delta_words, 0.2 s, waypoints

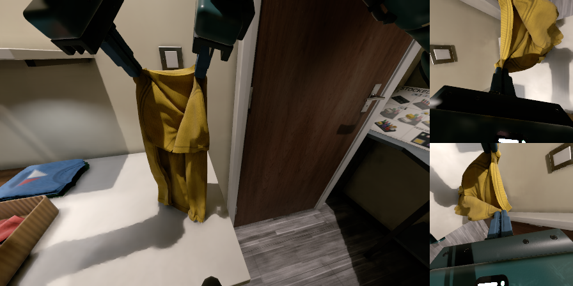R -26 20 298, -28 73 62, 1 -64 77, 3. L -158 20 310, 14 77 63, -14 64 -75, 3. Base. Head -1 31. Camera 426, 0 52 85, 100 0 0

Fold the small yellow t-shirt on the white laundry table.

R right 3 up 8 away 4 tipaway 2 ccw 4 close 2 L right 2 up 9 near 6 tipaway 2 ccw 5 close 2
